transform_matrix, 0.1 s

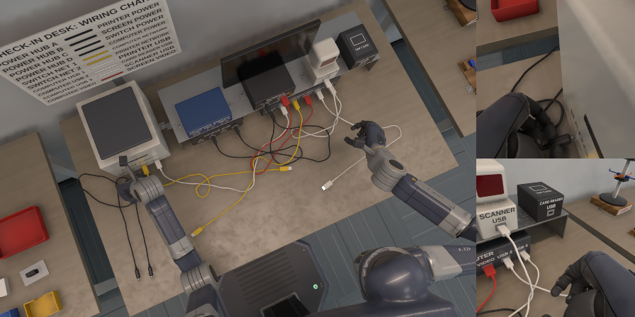R 420 -410 890, 40 25 -88, 54 -84 0, 13, tips 15 27 124, 15 67 125, 7 43 74, -10 40 66, -21 39 59. L 601 271 775, 44 -24 -87, 5 -95 29, 0, tips 17 -36 106, 18 -59 108, 7 -44 64, -10 -41 57, -22 -41 51. Base. Camera 302 36 1996, 17 -8 -98, -42 -91 0
right matrix: 0.740 0.544 0.396 0.420 0.481 -0.839 0.254 -0.410 0.470 0.002 -0.883 0.890; gripper: 0.013; thumb: 0.015 0.027 0.124; index: 0.015 0.067 0.125; middle: 0.007 0.043 0.074; ring: -0.010 0.040 0.066; little: -0.021 0.039 0.059
left matrix: 0.898 0.050 0.437 0.601 0.172 -0.954 -0.244 0.271 0.405 0.294 -0.866 0.775; gripper: 0.000; thumb: 0.017 -0.036 0.106; index: 0.018 -0.059 0.108; middle: 0.007 -0.044 0.064; ring: -0.010 -0.041 0.057; little: -0.022 -0.041 0.051
base: 0.000 0.000 0.000

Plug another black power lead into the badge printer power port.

right matrix: 0.741 0.544 0.394 0.420 0.481 -0.839 0.254 -0.410 0.469 0.002 -0.883 0.890; thumb: 0.014 0.027 0.124; middle: 0.007 0.044 0.074; little: -0.021 0.039 0.060
left matrix: 0.895 0.043 0.444 0.607 0.168 -0.955 -0.245 0.270 0.413 0.294 -0.862 0.776; thumb: 0.022 -0.061 0.087; index: 0.024 -0.033 0.088; middle: 0.007 -0.045 0.062; little: -0.021 -0.041 0.052
base: 0.000 0.000 -0.001
